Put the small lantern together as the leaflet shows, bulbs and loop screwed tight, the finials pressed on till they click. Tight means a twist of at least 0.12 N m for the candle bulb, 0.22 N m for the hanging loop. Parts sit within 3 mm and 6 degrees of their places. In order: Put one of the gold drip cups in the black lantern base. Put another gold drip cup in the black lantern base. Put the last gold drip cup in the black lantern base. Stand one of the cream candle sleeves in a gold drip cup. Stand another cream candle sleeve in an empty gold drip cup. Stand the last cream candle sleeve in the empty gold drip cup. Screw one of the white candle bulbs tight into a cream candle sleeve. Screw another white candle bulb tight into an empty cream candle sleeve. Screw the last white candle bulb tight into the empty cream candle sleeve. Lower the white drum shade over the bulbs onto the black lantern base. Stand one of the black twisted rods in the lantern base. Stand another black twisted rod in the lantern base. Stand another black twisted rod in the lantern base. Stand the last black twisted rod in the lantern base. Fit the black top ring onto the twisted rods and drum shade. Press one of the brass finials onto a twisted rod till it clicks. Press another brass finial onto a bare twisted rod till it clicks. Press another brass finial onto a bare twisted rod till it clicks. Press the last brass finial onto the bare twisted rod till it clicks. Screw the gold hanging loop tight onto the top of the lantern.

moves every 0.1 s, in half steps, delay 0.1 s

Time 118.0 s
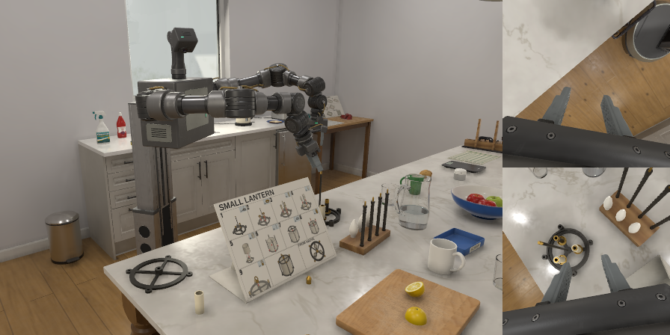C516 R563601619542590511522502403048e489532574 L579601729500600500402500520050e533516765

R432466400496558515500e470444460
R430474400498560516500e467428466
R428482399500560516500e464424469
R424490397502562516500e460430469
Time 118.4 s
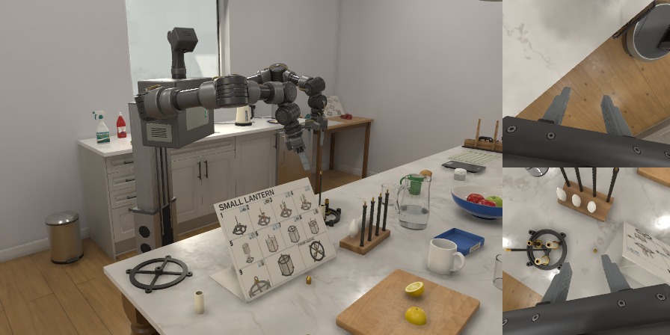C516 R550595600535594495483501402048e482521565 L579601729500600500402500520050e533516766

R424496397504562516500e458436469
R424500399506562515500e455446468
R426502399508562513500e454466460
R424502399510562513500e451486450
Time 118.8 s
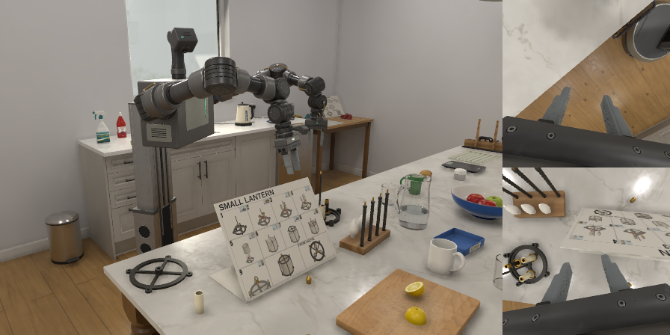C516 R535594580522597486444500417048e474509559 L579601729500600500402500520050e533516766

R424502401510560513500e447486451
R424500401510560511500e443490449
R427500403511560509500e441500447
R427500405513562506500e434510442
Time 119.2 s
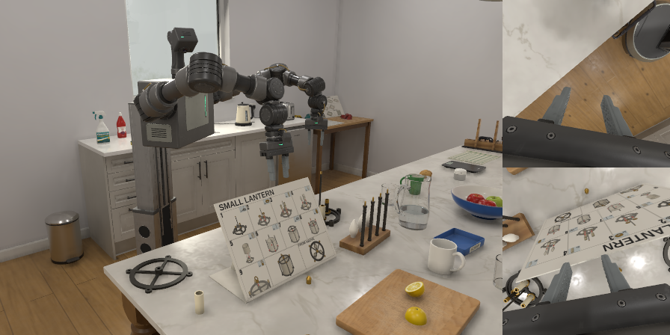C516 R520594561509599486415500447048e463506549 L579601729500600500402500520050e533516765

R429502407513560504500
R429502407513560504500
R429502405515560504500
R429500407514560502500
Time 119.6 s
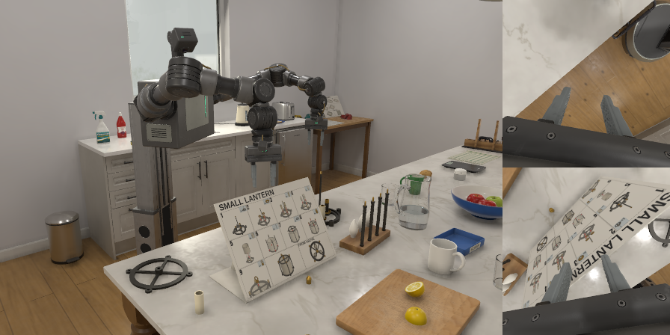C516 R506594542502600494401501486048e449509537 L579601729500600500402500520050e533516766

R431500406514560500500
R431500408512560498500
R431502406514562498500e427518469
R433504406514562496500
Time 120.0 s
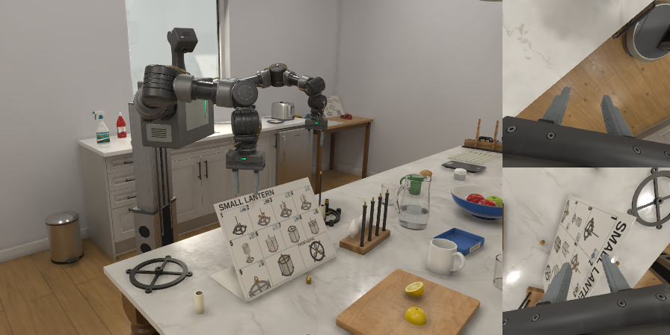C516 R493595524501600503404501527048e434513528 L579601729500600500402500520050e533516766

R435506406511560494500
R438516409509558495500
R442532415509554493500
R452558430507544493500
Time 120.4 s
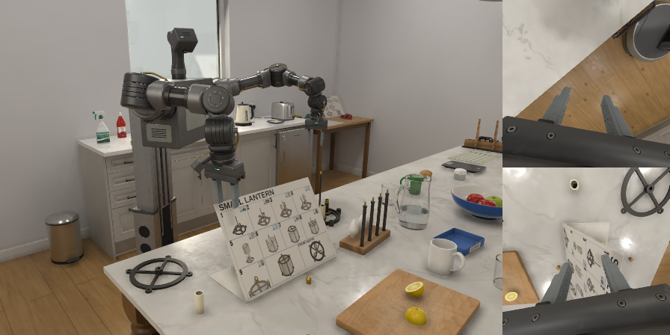C516 R480597506508599510423500563048e421518523 L579601729500600500402500520050e533516766

R462580442505536493500
R467596452503530496500
R472602455501528496500
R470606458501528494500
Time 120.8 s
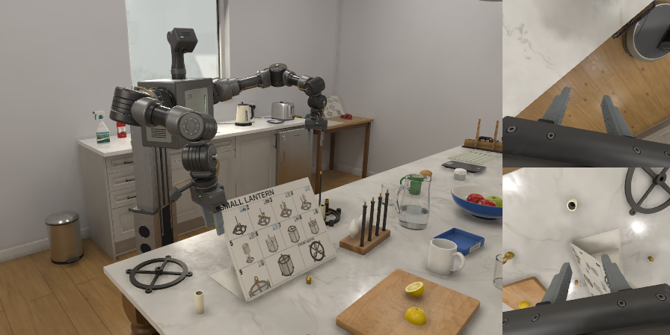C516 R472613494515598512440499580048e414528521 L579601729500600500402500520050e533516766

R472604457501526494500
R472602457503526494500
R474598459501524494500
R480580468501520496500
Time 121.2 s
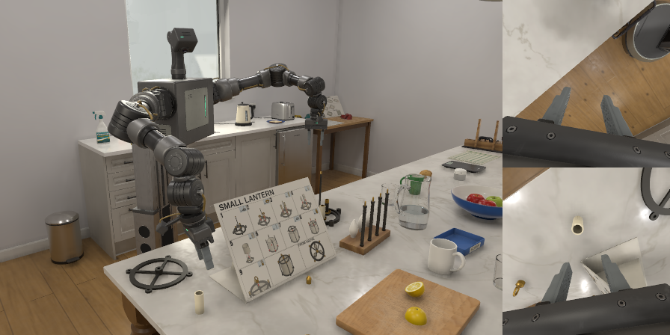C516 R467633486520597511456499590048e412538520 L579601729500600500402500520050e533516766

R485558478499514496500
R492530489500508498500
R497510496
hold
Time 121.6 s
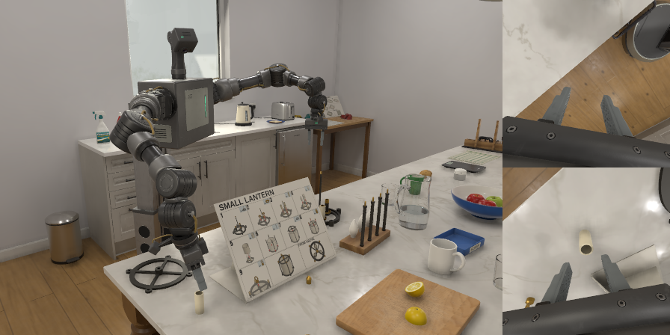C516 R464644482523597509464500593048e413546521 L579601729500600500402500520050e533516766

hold
hold
hold
R496520501
R494540503500500498500
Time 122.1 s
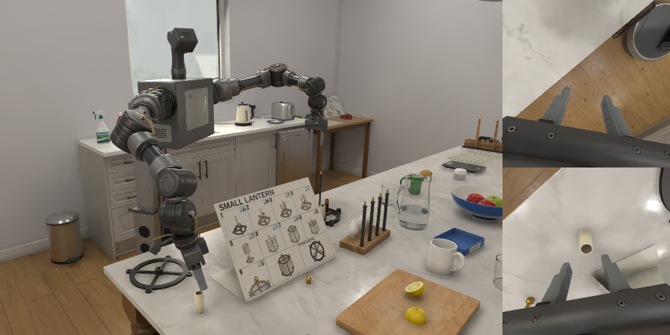C516 R464643482523597509464500593048e414546521 L579601729500600500402500520050e533516766

R492554503
R496554503
R498552500
R500542500
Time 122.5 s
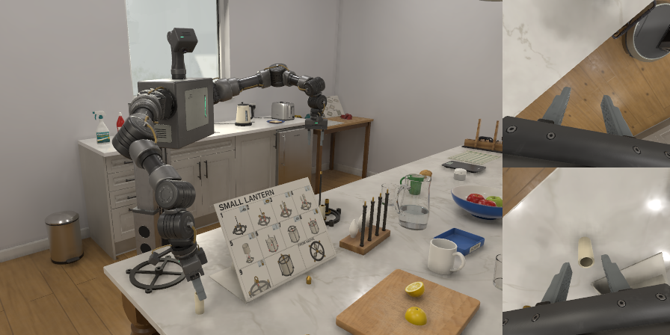C516 R463653482523597509464500593048e415551521 L579601729500600500402500520050e533516766

R500526500
hold
hold
hold
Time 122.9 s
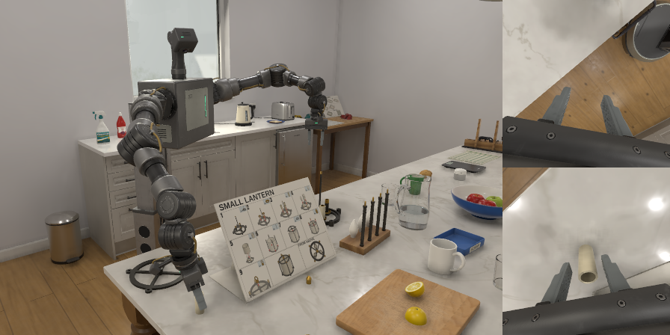C516 R463659482524597509464500593048e417556522 L579601729500600500402500520050e533516766

hold
R500500502500500500460
R500500502500500500460
R500500500500500500460
hold
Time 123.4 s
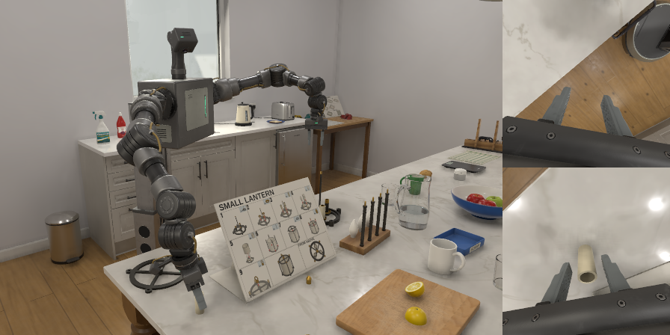C516 R463659482524597509464500593047e417556522 L579601729500600500402500520050e533516766

R500500500500500500467
hold
hold
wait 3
R501472504500498500500e491472493
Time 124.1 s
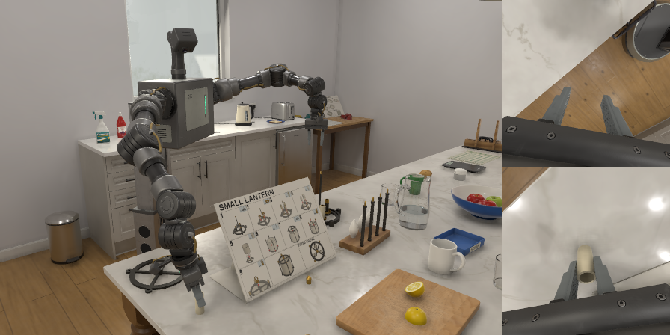C516 R463658482524597509464500593024e417556522 L579601729500600500402500520050e533516765

R501442510500494500500
R501412522500482500500
R501402536502470502500
R504394544502462502500
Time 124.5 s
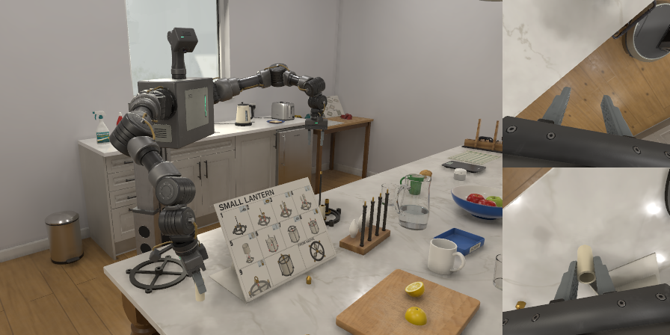C516 R463647485523597510457501590024e413548521 L579601729500600500402500520050e533516765

R506394548502460500500
R506396548500460500500
R504394548502460500500
R504394546502460502500
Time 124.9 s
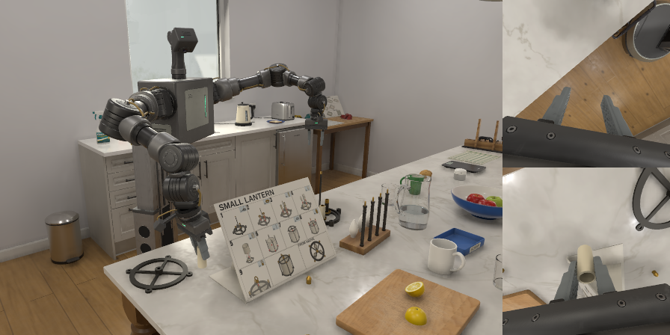C516 R464626494519597516435501576024e406537520 L579601729500600500402500520050e533516765

R504392548502460502500
R504394548500462502500
R504396546500462502500e507452505
R506398548500460500500e511438509
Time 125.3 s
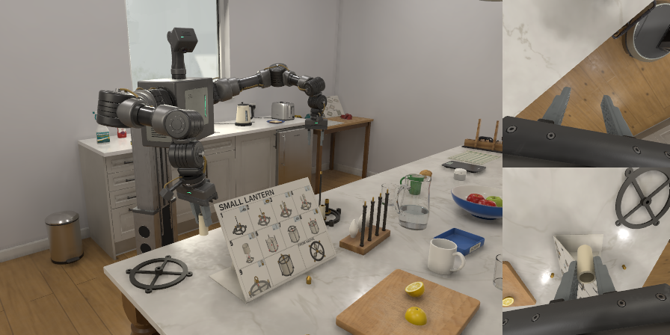C516 R465605503514597520418500557024e404529520 L579601729500600500402500520050e533516765

R507404550502458500500e516422514
R505424554502454502500e516428516
R504446562500448502500e518442514
R505474570500440502500e522460511
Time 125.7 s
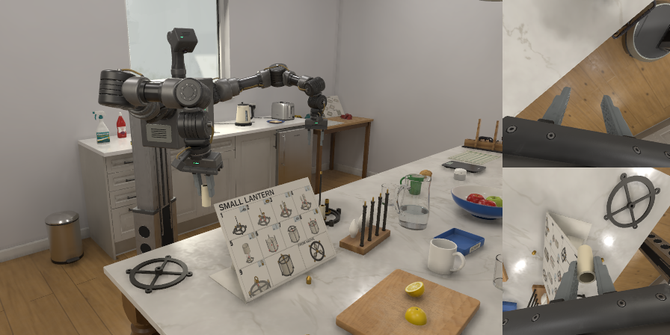C516 R466589513508597524405500530024e405516522 L579601729500600500402500520050e533516765

R508492578500432500500
R507508580502428500500
R507516582502428500500
R507524582502430500500
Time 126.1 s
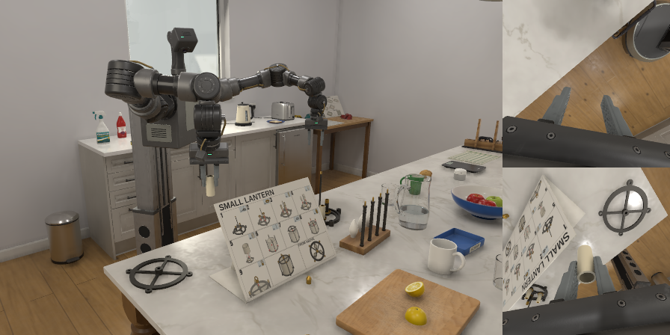C516 R467588528496597524401500484024e410510524 L579601729500600500402500520050e533516765

R509526580500430500500
R507528580500428500500e552484513
R508528578502430500500e555482517
R508526574502434500500e555484517
